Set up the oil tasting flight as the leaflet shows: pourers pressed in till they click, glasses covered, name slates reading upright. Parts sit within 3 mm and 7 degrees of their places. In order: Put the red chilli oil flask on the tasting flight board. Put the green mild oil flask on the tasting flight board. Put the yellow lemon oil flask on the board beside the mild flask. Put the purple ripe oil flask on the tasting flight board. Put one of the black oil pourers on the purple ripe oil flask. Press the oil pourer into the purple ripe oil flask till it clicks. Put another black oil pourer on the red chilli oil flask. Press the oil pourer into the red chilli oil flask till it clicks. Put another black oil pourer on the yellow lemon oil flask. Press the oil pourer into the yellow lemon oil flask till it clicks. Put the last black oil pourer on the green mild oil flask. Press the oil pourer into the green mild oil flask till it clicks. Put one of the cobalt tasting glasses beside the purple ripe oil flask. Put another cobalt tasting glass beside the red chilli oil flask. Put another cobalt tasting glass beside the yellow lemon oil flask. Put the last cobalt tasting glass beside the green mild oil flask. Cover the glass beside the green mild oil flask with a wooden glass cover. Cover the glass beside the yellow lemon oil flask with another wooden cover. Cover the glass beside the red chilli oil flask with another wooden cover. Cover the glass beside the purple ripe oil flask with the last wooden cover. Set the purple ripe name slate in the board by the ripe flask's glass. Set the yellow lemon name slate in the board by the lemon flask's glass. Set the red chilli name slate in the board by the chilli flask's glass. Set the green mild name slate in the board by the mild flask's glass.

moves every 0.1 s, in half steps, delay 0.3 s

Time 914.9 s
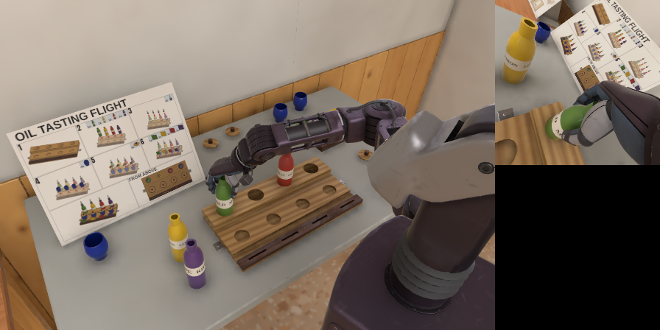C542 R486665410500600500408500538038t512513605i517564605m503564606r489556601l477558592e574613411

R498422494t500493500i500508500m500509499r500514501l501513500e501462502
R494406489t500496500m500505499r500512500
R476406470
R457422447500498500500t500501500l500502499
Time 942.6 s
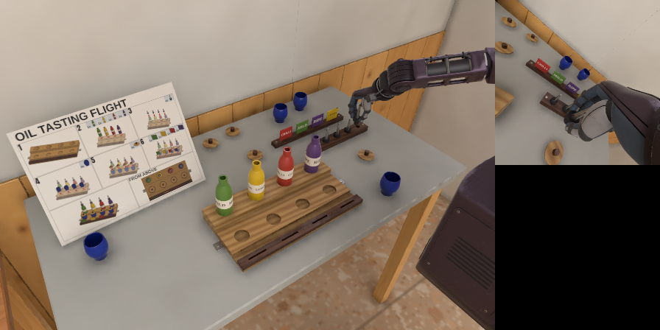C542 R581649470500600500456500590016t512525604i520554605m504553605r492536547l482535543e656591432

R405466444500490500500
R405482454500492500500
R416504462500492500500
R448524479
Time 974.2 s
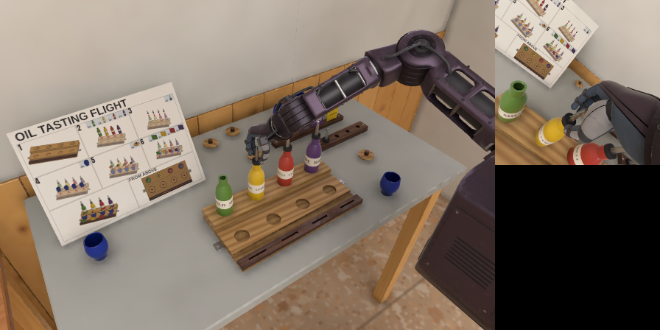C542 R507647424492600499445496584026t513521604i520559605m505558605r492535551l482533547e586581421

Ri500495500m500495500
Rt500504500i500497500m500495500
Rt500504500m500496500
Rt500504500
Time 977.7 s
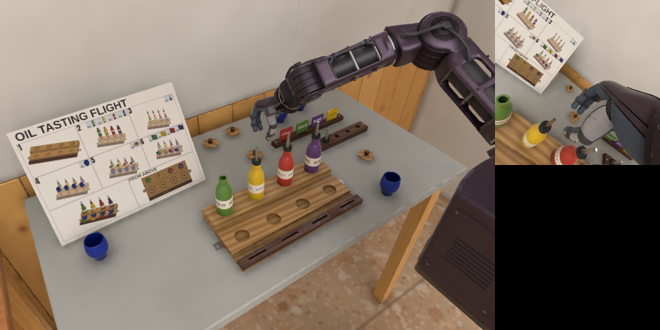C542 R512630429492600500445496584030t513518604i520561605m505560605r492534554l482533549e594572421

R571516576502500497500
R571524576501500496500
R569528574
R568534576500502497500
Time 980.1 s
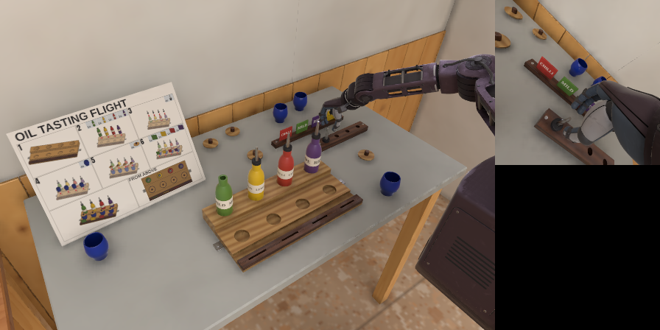C542 R567670490500600500445500584030t513518604i520561605m505561605r492534555l482532550e635601439

R500544497
R500532497
R500518497
hold
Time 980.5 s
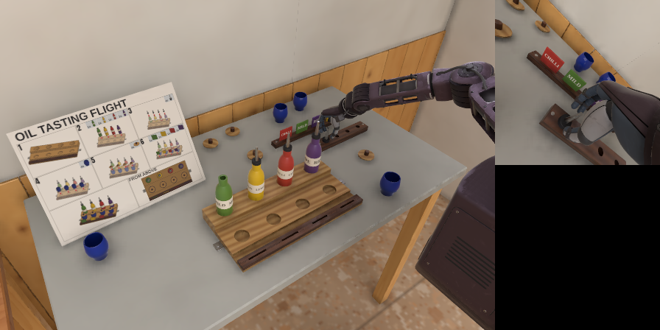C542 R567679490500600500445500584030t513518604i520561605m505561605r492534555l482532550e632607439

Rm501501501
hold
hold
Rt500504501i500494500m500496501
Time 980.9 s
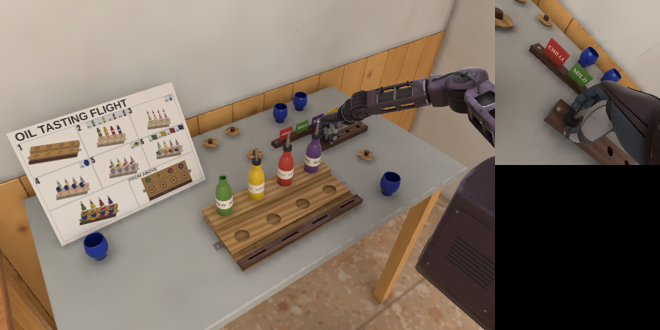C542 R567684490500600500445500584030t513518604i520561605m505560605r492534555l482532550e631609439

Rm500495500
Rt500504500i500494500m500495500
Rt500505500i500496500m500495500
Rt500505499i499497499m500498499
Rt501511497i499494498m500496498r500500498l501501498
Rt502517495i499492497m500494497
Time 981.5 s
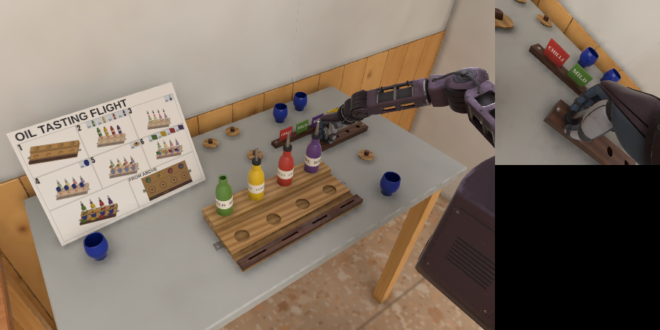C542 R567683490499600500445499584022t513521605i520556606m505556605r492534555l482532550e631609439

Ri499492498r500500498
R498496499m499494498r500500498l500500498
R498488499i499492498r500500498
R498486499t501515495r500500498l500500498
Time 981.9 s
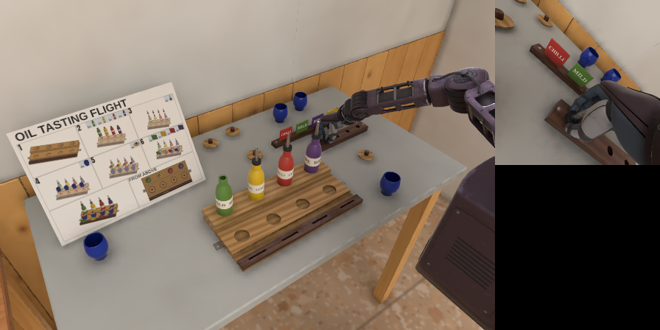C542 R567683490500600500445500584018t513524604i520554605m505554604r492534554l482533548e631609439

R500488497i499491497r500500498l500500498
hold
Rr500500498l500501498
hold
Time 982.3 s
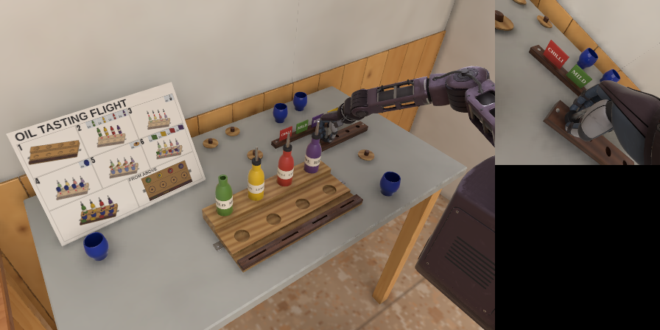C542 R567682490500600500445500583016t513525604i520554605m505554604r492534552l482533546e632609439

R501494498r500500498l500501498
R500474497
R494448495500498500500
R478420489500494500500r499501499e501452498
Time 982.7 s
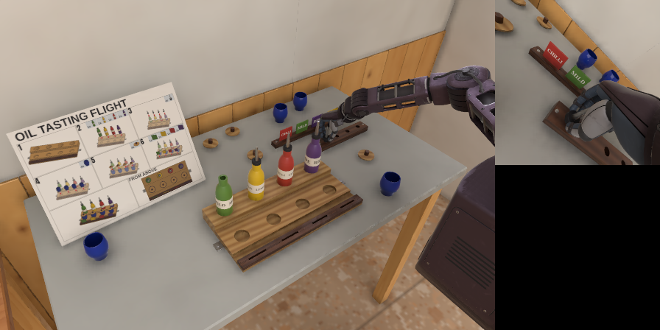C542 R567682490500600500445500584016t512525604i520554605m505554605r492534549l482534544e632608439

R463404482501490498500e492444497
R442404471501488498500e475448496
R428414466498488499500
R417424458498486499500
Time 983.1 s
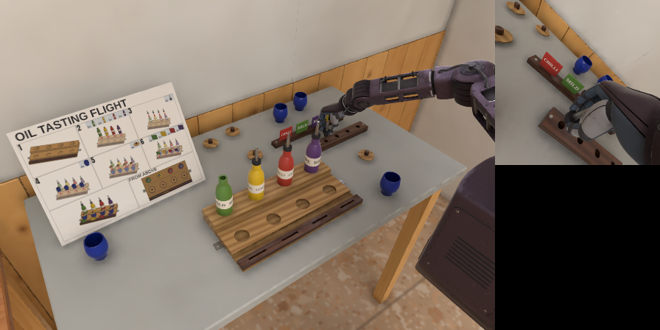C542 R565672490499600500444500583016t512525604i520554605m505554605r492534548l482535543e633603439

R413434452500484500500r500501499l500501500
R408440446500484500500
R409448442500484500500e435472486
R408454436500484500500
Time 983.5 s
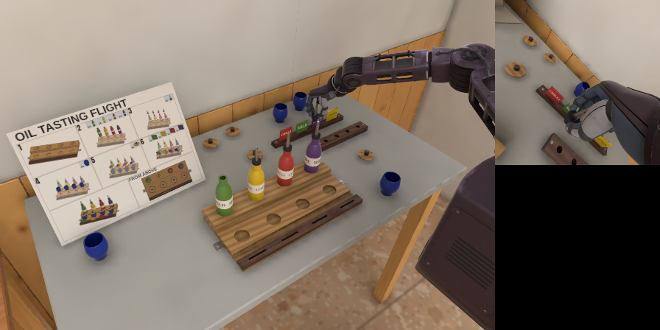C542 R552655484500600500437500577016t512525604i520554605m505554605r491535548l482535543e626594438

R409460432500482500500
R412466427500482500500
R416470422500482500500
R418474416502482501500e438484473
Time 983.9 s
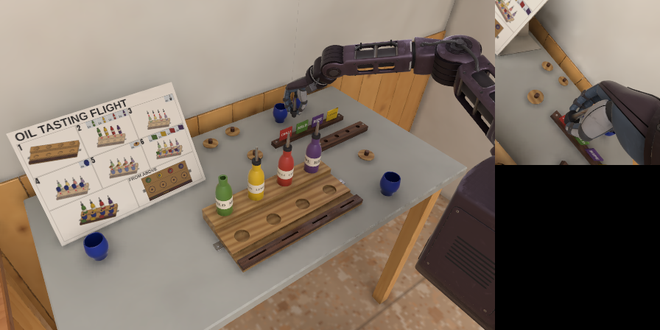C542 R533644473500600500428500570016t512525604i520554605m505554605r491536547l481536543e613589435

R420480413500484503500e437486470
R421484408499484502500e438490466
R426486405500484500500
R432492401500484500500
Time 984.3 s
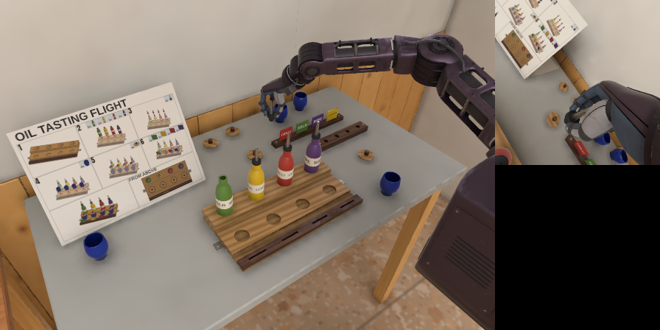C542 R516638458501600500420501560016t512525604i520554605m505554605r491536547l481536543e600587431

R436498399500484500500
R440506397500484500500
R444512395502486501500e448516463
R453524402502488501500e456534472
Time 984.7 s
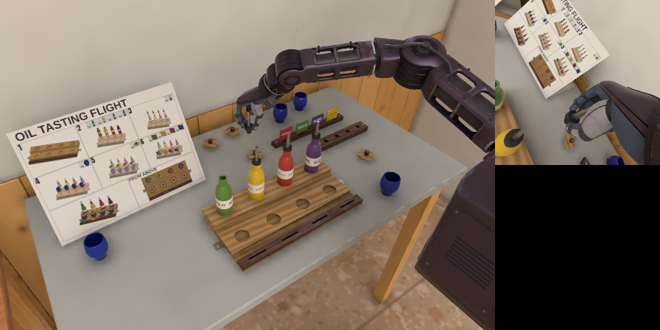C542 R501635439500600500414500551016t512525604i520554605m505554605r491536547l481536543e588585424

R462534414499490502500e460554480
R476540442499494502500e473558490
R488540469500496500500e485552496
R498526489
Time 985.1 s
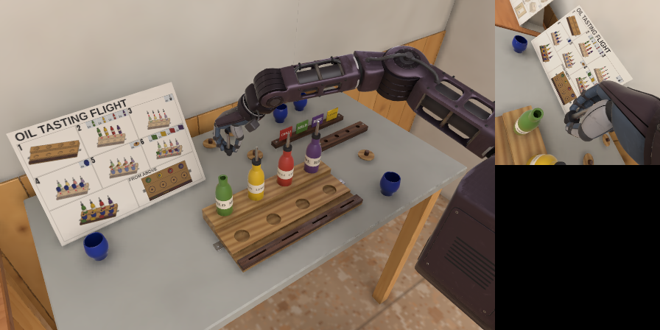C542 R489638419501600501409500542016t512525604i520554605m505554605r491536547l481536543e577589417

R501510496
hold
hold
R504502498499500502500
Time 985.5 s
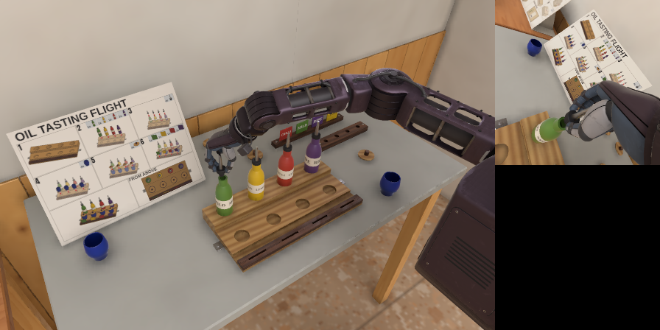C542 R485646411501600500408501539016t512525604i520554605m505554605r491536547l481536543e573598415

R506504495e508514509
R505510496499500502500e507518508
R502514497e502520504
R501516498e499516502
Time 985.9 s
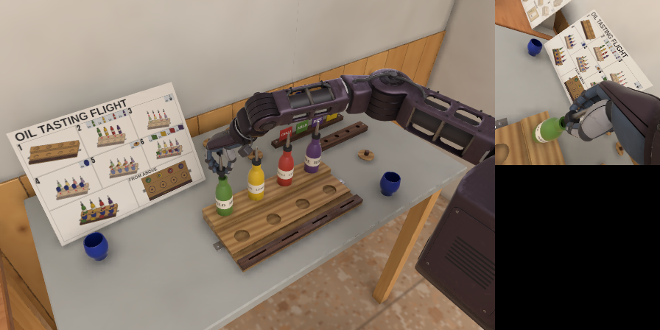C542 R486646411500600500408500539016t512525604i520554605m505554605r491536547l481536543e574599416

R501518498e499518502
R501514498e502508501
Re500500500
hold
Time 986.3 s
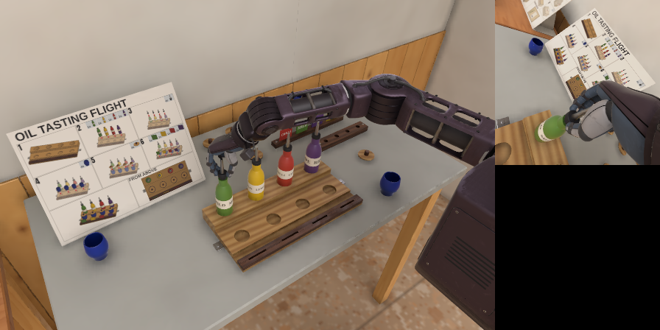C542 R486648410499600499408500539016t512525604i520554605m505554605r491536547l481536543e574602417

hold
Rt502511497i498493498m501496499
Rt501504499i499498499m500499499
R500496497t500499500i500501500m500501500
R501492498t500497500i501503500m499503500
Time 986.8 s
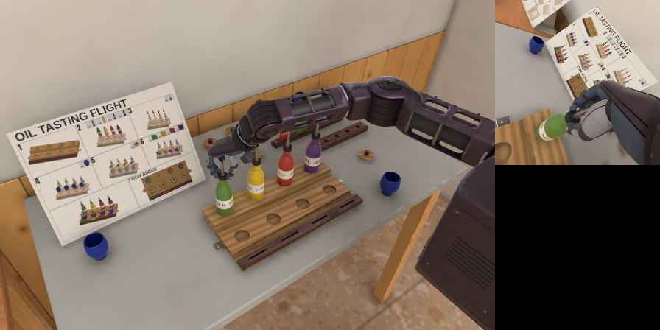C542 R486650410499600499408500539016t512525604i520554605m505554605r491536547l481536543e574603417

R501488498
R501484498
Rt500499500i500501500m500501500r500499502l500499502
R500494497t500499500m501501500r500499503
